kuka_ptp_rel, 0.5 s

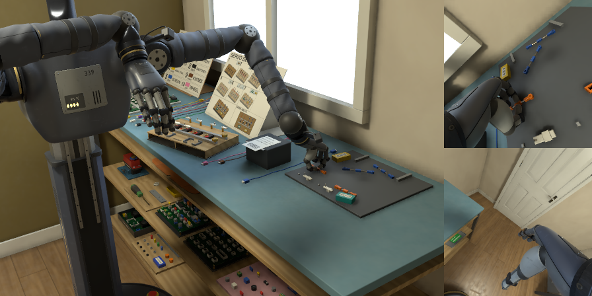R joints 113 8 -86 108 77 -96 100, 435 73 1168, 0 0 -100, 100 0 0, 96, tips 15 -12 123, 21 106 124, 4 106 125, -13 107 122, -28 104 102. L joints -3 93 -46 92 45 -54 126, 300 682 805, 0 0 -100, 5 -100 0, 0, tips 18 -36 106, 19 -56 107, 7 -44 65, -10 -41 58, -22 -41 53. Torso joints 729. Base. Camera 1408 -343 1544, -79 47 -40, 53 85 -5

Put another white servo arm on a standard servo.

R: PTP_REL {A1 -0.01, A2 -0.12, A3 -0.03, A4 -0.16, A5 -0.01, A6 0.01, A7 -0.05}
L: PTP_REL {A1 0.04, A2 -0.62, A3 0.10, A4 -0.84, A5 -0.12, A6 0.19, A7 -0.50}
